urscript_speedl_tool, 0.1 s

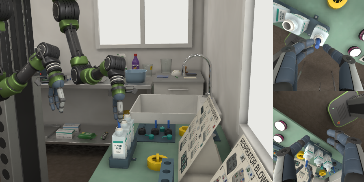R -331 310 1178, 0 100 0, -58 0 82, 41, tips 0 -30 145, 12 29 147, -12 28 146. L -83 373 1229, 0 100 6, 21 6 -98, 21, tips 0 19 146, 12 -19 147, -12 -18 147. Base. Camera 592, 0 20 98, 100 2 0

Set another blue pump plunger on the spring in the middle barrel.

speedl(in_tool([0.000, 0.000, 0.000, 0.00, 0.00, 0.00]), a=5) # right
rq_move(171) # right
set_thumb([0.000, 0.000, 0.000]) # right
set_index([0.000, 0.000, 0.000]) # right
set_middle([0.000, 0.000, 0.000]) # right
speedl(in_tool([0.063, -0.085, -0.034, 0.00, 0.00, 0.00]), a=5) # left
rq_move(212) # left
set_thumb([0.000, 0.000, 0.000]) # left
set_index([0.000, 0.000, 0.000]) # left
set_middle([0.000, 0.000, 0.000]) # left
set_base([0.000, 0.000, 0.00])
